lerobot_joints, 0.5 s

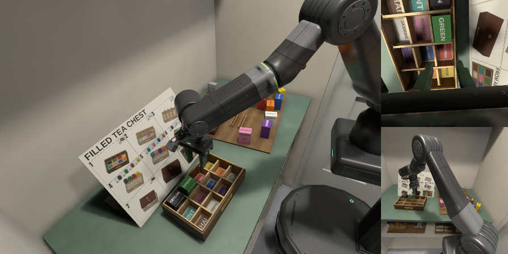R joints -40 55 58 0 66 -40, 593 358 126, 1 0 -100, 99 -17 1, 41. Torso joints 473. Base. Camera 348 755 667, 41 -65 -64, -89 -45 -11
{"j1.pos": -39.7, "j2.pos": 55.1, "j3.pos": 58.5, "j4.pos": -0.1, "j5.pos": 65.8, "j6.pos": -40.4, "grip.pos": 37, "t1.pos": 472.8, "forward.pos": 0.0, "left.pos": 0.0, "turn_left.pos": 0.0}

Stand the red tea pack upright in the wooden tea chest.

{"j1.pos": -29.7, "j2.pos": 43.9, "j3.pos": 78.1, "j4.pos": -0.1, "j5.pos": 57.8, "j6.pos": -51.4, "grip.pos": 37, "t1.pos": 472.7, "forward.pos": 0.0, "left.pos": 0.0, "turn_left.pos": 0.0}
